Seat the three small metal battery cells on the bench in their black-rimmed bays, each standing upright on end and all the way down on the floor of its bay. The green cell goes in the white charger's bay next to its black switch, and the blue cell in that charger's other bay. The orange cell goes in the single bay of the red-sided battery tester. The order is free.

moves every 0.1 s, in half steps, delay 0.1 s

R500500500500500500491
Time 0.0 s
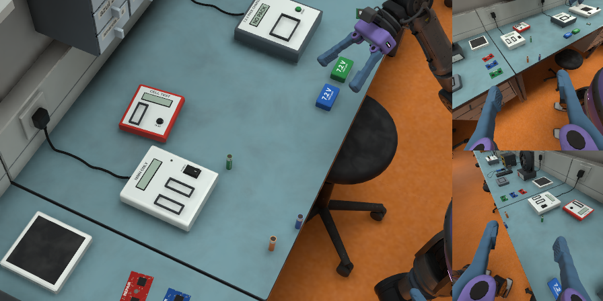C557 R563780480433550446455530584100e647816496 L571775348456555571577483561100e645790265

R494508494502498500500
R485524485504496500474
R472542470510492497500
R459560455516488497481
R454568441520484497500
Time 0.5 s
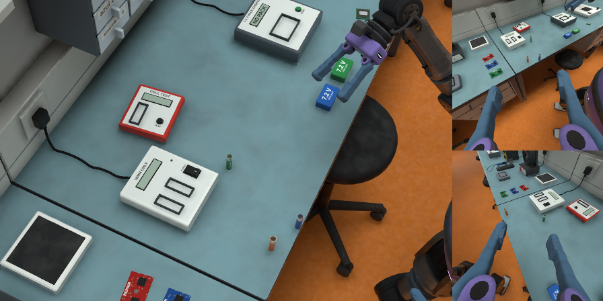C557 R558787475436554446452526583069e646817496 L571775348456555571577483561100e645790265

R457570431522482497490
R465570422524482496500
R472566416524482496500
R482562411522482497500e468504498
R494558406522482497500e465506492
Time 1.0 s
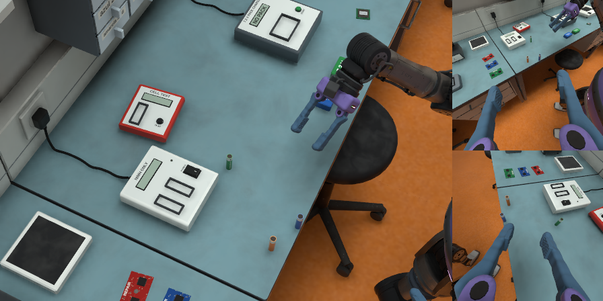C557 R548808451448569449437510577050e639817496 L571775348455555571577483561100e645790265

R504556408520482499500e469506492
R512552411518484499500e471510488
R515542425514488497500e477510484
R514532445508492499500e489508483
R510520467504496500500e497506488
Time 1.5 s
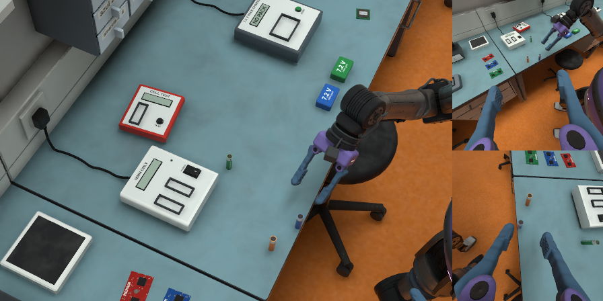C557 R550820431456577454428501569050e632819494 L571775348456555571577483561100e645790265

R505508486
hold
hold
R498502500
R494516494
R487534487
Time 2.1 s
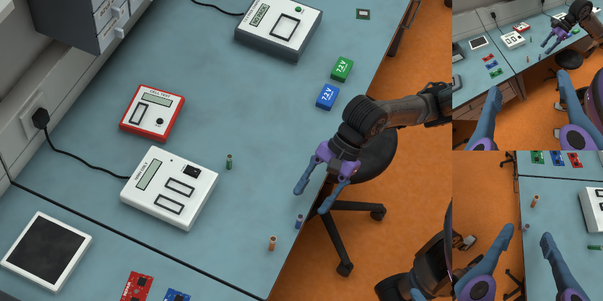C557 R551822428456577454427500569050e632820492 L571775348456555571577483561100e645790265

R483546483
R483550481
R489542487
R494530494
R498516498
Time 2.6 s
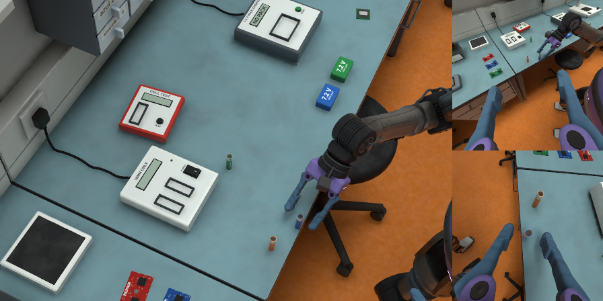C557 R547834424456577454427500569050e634822489 L571775348456555571577483561100e645790265

hold
R500500500
hold
R500500500500500500460
R500500500500500500460
R500500500500500500460
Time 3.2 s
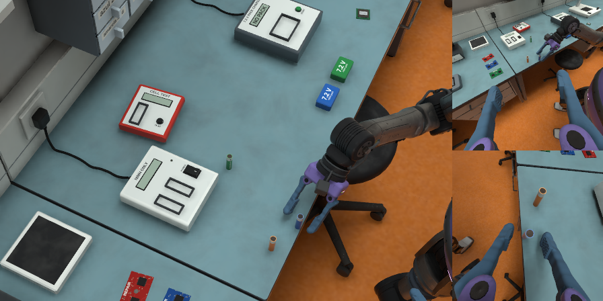C557 R547835424456577454427500569049e634822489 L571775348456555571577483561100e645790265

R500500500500500500460
R500500500500500500482
hold
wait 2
R498498500
R490486501
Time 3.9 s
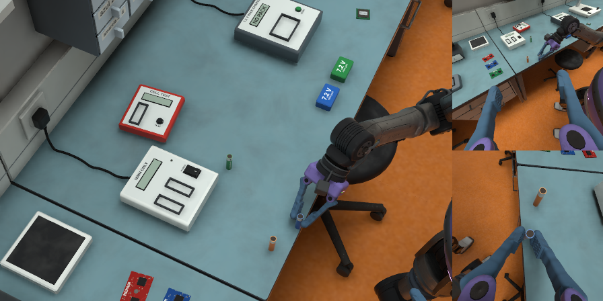C557 R547835424456577454427500569012e634822489 L571775348456555571577483561100e645790265

R478472503
R462454507500506500500e449504487
R446442508500510500500e431502481
R431444511500514500500e418498480
R417452514500518500500e414492478
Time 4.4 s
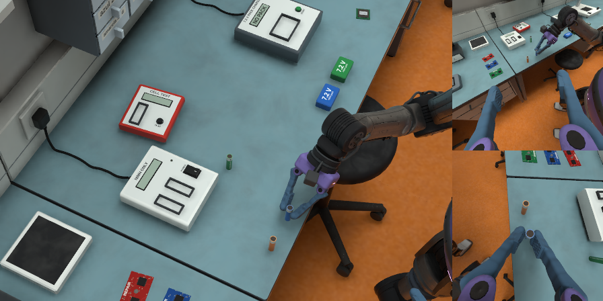C557 R539826425455577456430500571012e623822486 L571775348456555571577483561100e645790265

R409466514500520500500e420488473
R405480515500520500500e428486473
R403492517500520500500e436486472
R401498517500520502500e440484472
R403502517500520502500e444482472
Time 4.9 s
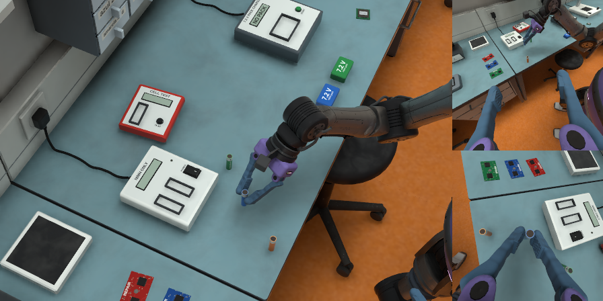C557 R513818429448578464444501583012e602819479 L571775348455555571577483561100e645790265

R403506515500518502500e446480472
R407508514500516502500e445470488
R417508514500514502500e450464501
R435506512500508502500
R455506509500504502500
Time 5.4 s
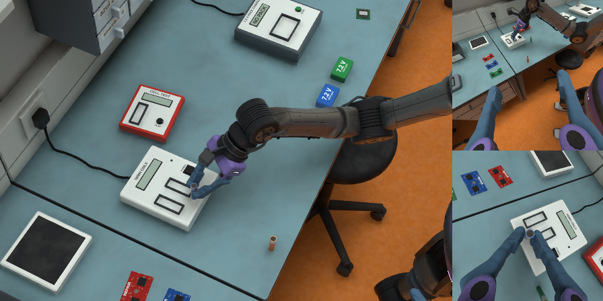C557 R487819433443578473458500591012e586811475 L571775348455555571577483561100e645790265

R478504503
R494502500
hold
hold
hold
R489504493e490490505
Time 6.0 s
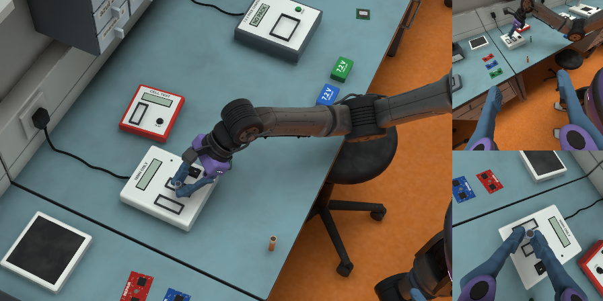C557 R481820434442577474460500591012e582809474 L571775348456555571577483561100e645790265

R479508489e480482507
R477510490e482486501
R481512489
R487514493
R494516496
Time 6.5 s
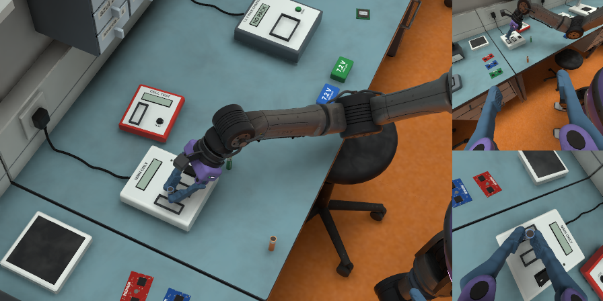C557 R477822432442577474460500591012e579806474 L571775348456555571577483561100e645790265

R498516500
R500514500
R502508500
hold
hold
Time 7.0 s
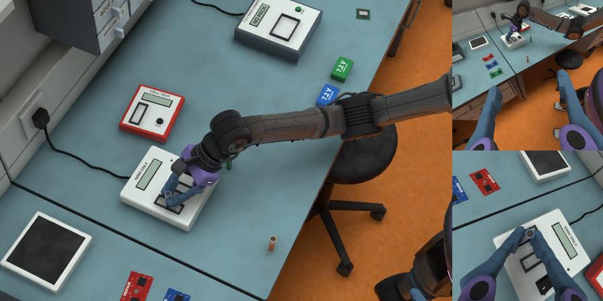C557 R476825431442577474459500591012e580807473 L571775348456555571577483561100e645790265

hold
R500502500500500498524
hold
hold
hold
hold
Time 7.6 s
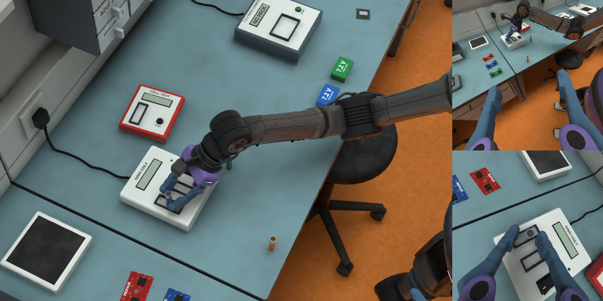C557 R476826431442578474460500591036e579807473 L571775348456555571577483561100e645790265

hold
R504490502
R512476505
R529462518500502502500
R548452533500504502500
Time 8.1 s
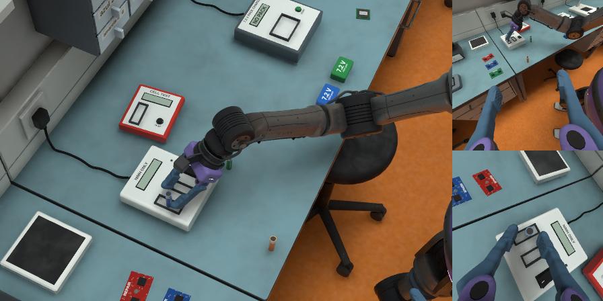C557 R478822432442577474460500592036e580807474 L571775348456555571577483561100e645790265

R563462548500508500503e541514545
R574488561500512500500e562522550
R577510571500514500507e576524555
R577518573500514500500e584522556
R577520571500514502506e588516550
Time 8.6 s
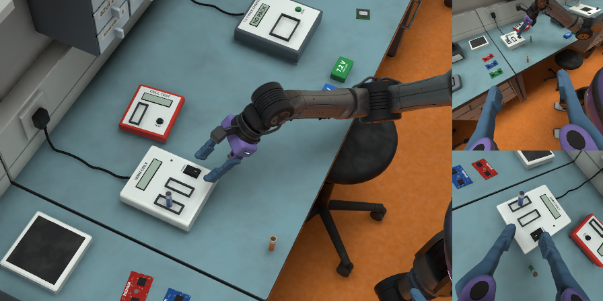C557 R497817448439576480469500595044e594811487 L571775348456554571577483561100e645790265

R575518567500514502500e589512544
R566514558500510500500e577506535
R551510543500506498500
R530506526500504500500
R511504511
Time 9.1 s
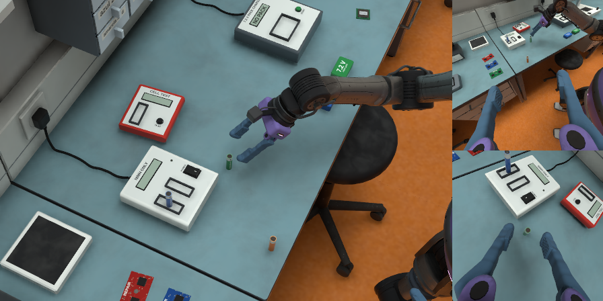C557 R514821462436576485477500597050e615814498 L571775348456555571577483561100e645790265

R502502504
hold
hold
R490518497
R480536495
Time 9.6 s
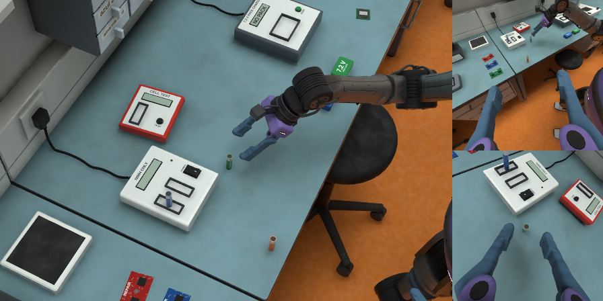C557 R515822463436576486478500598050e617814499 L571775348456555571577483561100e645790265

R476548494
R478550496
R484544495500500500500
R492532497
R496516500
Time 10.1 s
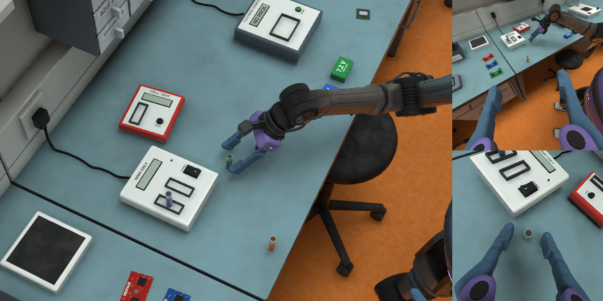C557 R509834462436576486478500598050e616816495 L571775348456555571577483561100e645790265

hold
R500500500
hold
R500500500500500500460
R500500500500500500460
R500500500500500500460
R500500500500500500460
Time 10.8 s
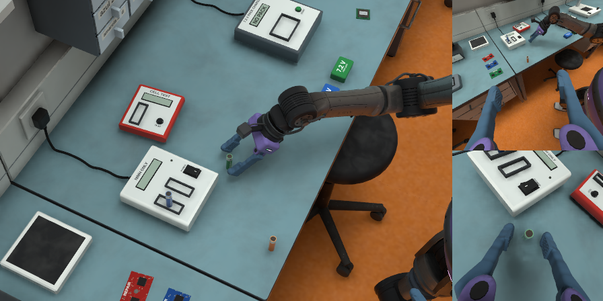C557 R509835462436576486478500598044e617816495 L571775348456555571577483561100e645790265

R500500500500500500479
hold
hold
hold
R500498500
R498484498
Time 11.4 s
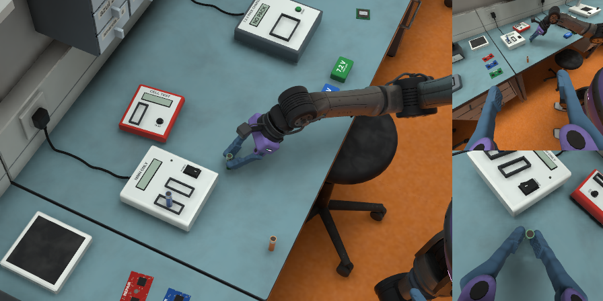C557 R509835462436576486478500598012e617816495 L571775348456555571577483561100e645790265

R494464494
R485442487500496500500
R475430480500494500500
R456438465500492498500e429484483
R441456452500492500500e419486465
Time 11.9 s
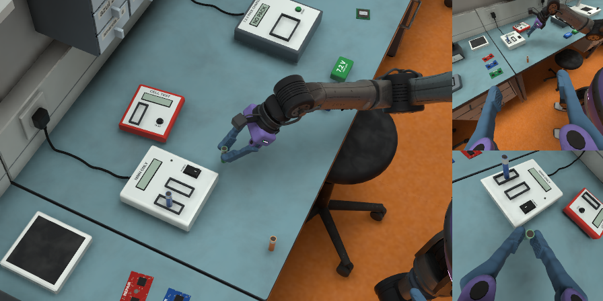C557 R504822458437576484475500597012e609814495 L571775348456555571577483561100e645790265

R432480447500492500500e427488459
R434500448500494500500
R449508457500496502500
R464508470
R481506485
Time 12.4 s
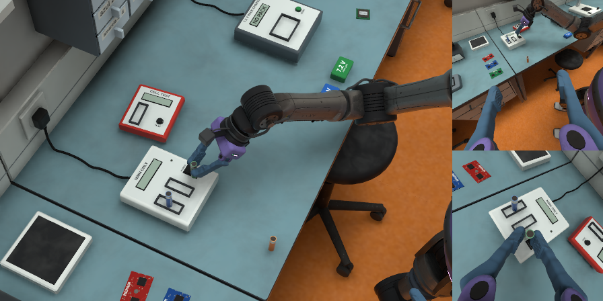C557 R488819445438576481470500595012e590810485 L571775348456555571577483561100e645790265

hold
hold
hold
R490502495
R479506491
